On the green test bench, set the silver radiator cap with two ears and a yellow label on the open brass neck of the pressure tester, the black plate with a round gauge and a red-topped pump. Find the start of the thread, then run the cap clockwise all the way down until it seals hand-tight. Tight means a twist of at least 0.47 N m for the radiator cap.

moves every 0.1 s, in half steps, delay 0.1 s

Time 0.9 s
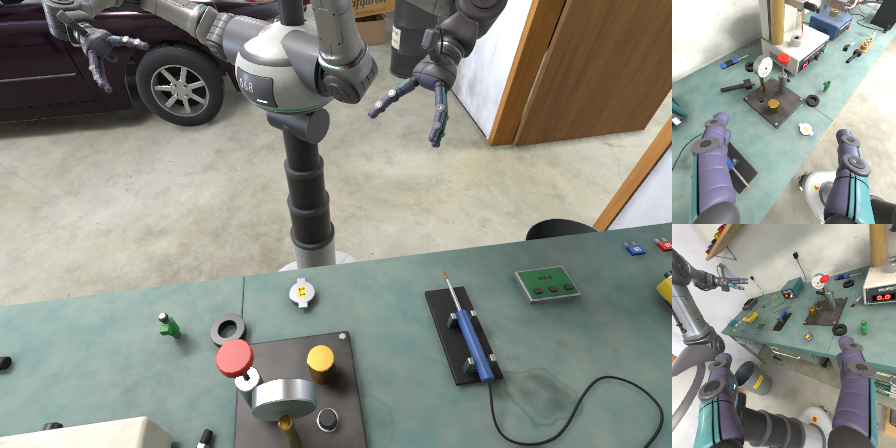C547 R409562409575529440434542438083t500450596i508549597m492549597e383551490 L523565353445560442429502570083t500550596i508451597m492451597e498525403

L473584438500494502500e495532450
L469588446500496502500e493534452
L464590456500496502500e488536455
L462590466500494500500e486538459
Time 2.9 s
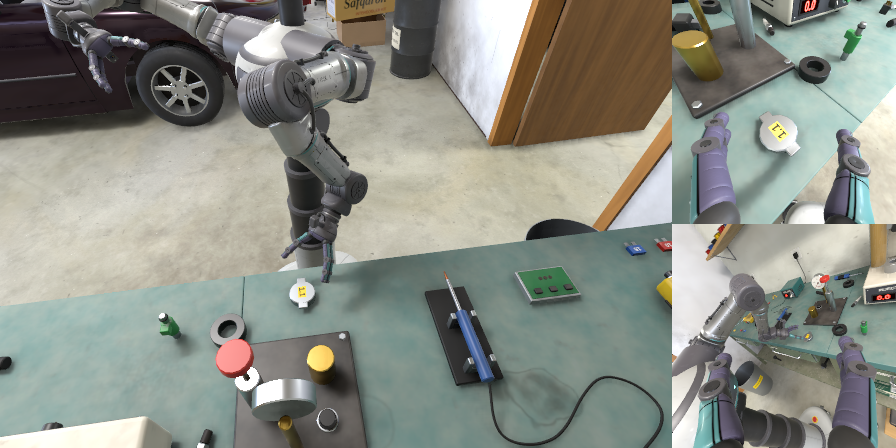C547 R409562409575529440434542438083t500450596i508549597m492549597e383551490 L484636353452558434419500558083t500550596i508451597m492451597e479562377

L500500500
L496508496508496494500t500498500i500501500m500501500
L493516490519490489500t500492503i500506502m500506502
L491524485523486487500t500499500i500501500m500501500
L491530485523486487500t500498499i500503499m500503499
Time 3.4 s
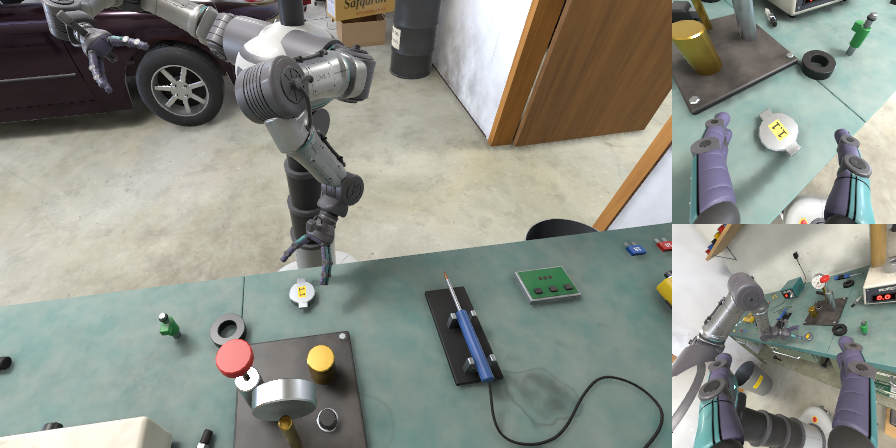C547 R409562409575529440434542438083t500450596i508549597m492549597e383551490 L483638352457564436417500556083t500547597i508452597m492452597e478561379

L493534488523488485500t500498498i500503499m500503499
L495536488525488485500t500497499i500504499m500504499
L494534492525488487500t500496500i500504500m500504500
L496528494521488487500t500491502i500507502m500507502
